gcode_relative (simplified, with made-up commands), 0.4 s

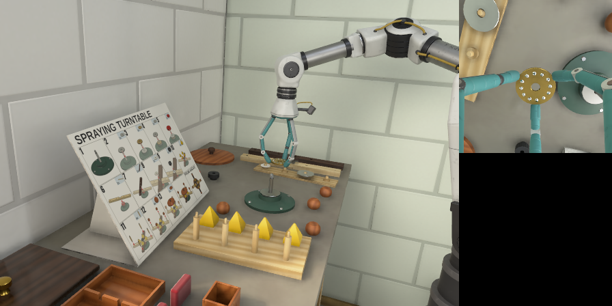R 563 110 891, 0 0 -100, -43 90 0, 52, tips 0 -32 199, 27 17 199, -29 16 199. Base. Camera -296 874 1270, 79 -53 -30, -54 -84 5

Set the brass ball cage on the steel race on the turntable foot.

G91 G1 X-51.9 Y63.7 Z14.5 A0.0 B0.0 C0.0 S37.1
M100 (index) 1.2 -0.3 0.7
